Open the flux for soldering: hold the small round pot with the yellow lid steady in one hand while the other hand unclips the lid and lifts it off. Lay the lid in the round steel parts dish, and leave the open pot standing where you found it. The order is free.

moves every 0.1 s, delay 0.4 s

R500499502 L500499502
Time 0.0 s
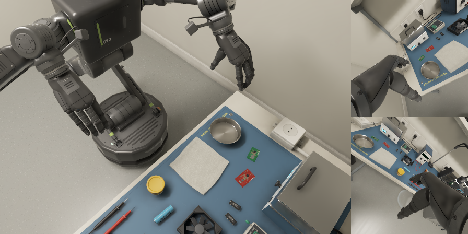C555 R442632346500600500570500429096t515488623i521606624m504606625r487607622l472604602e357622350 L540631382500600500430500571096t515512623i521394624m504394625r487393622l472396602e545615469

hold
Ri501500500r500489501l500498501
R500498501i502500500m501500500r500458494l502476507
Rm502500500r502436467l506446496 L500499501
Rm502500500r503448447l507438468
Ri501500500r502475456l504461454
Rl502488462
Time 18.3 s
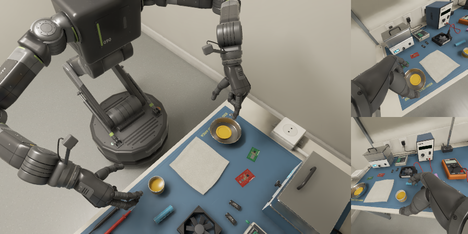C555 R467658308560567544557504418083t515498624i524595626m507596625r490541566l479539559e359638350 L540653368473594480440500580058t515503624i515404626m506456574r490460566l479461559e548622476

hold
hold
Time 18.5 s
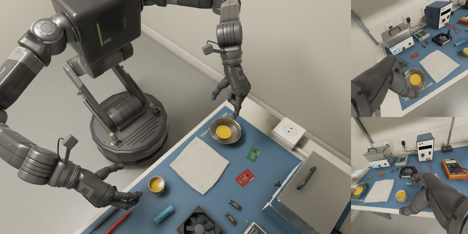C555 R467658308560567544557504418083t515498624i524595626m507596625r490541566l479539559e359638350 L540653368473594480440500580058t515503624i515404626m506456574r490460566l479461559e548622476

hold
hold
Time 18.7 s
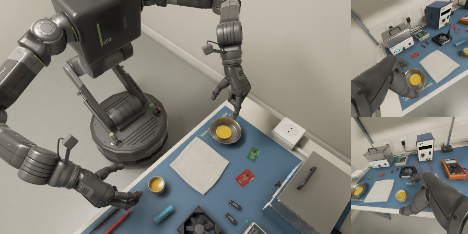C555 R467658308560567544557504418083t515498624i524595626m507596625r490541566l479539559e359638350 L540653368473594480440500580058t515503624i515404626m506456574r490460566l479461559e548622476

hold
hold
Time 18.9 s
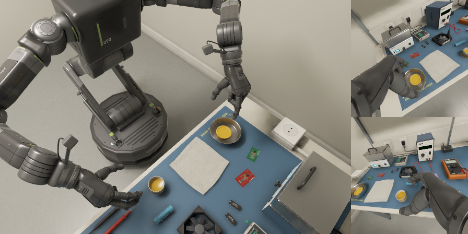C555 R467658308560567544557504418083t515498624i524595626m507596625r490541566l479539559e359638350 L540653368473594480440500580058t515503624i515404626m506456574r490460566l479461559e548622476

done
